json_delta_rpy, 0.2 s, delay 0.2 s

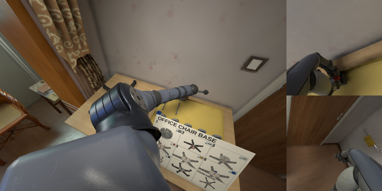R 463 -312 498, 0 0 -100, 100 0 0, 96, tips 15 -12 123, 21 106 124, 4 106 125, -13 107 122, -28 104 102. L 602 532 43, 0 0 -100, -48 -88 0, 8, tips 16 -34 124, 24 -58 125, 6 -56 125, -10 -40 64, -21 -39 58. Base. Head 72 48. Camera 75 75 735, 21 63 -74, 95 -32 0

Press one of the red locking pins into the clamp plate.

{"left": {"position": {"x": -19.6, "y": 5.7, "z": 30.6}, "rotation": {"roll": 0.0, "pitch": 0.0, "yaw": 1.8}, "grip": 0.00, "ring": {"ring_x": 0.0, "ring_y": 0.0, "ring_z": -1.4}, "little": {"little_x": -0.3, "little_y": -0.1, "little_z": -0.9}}}
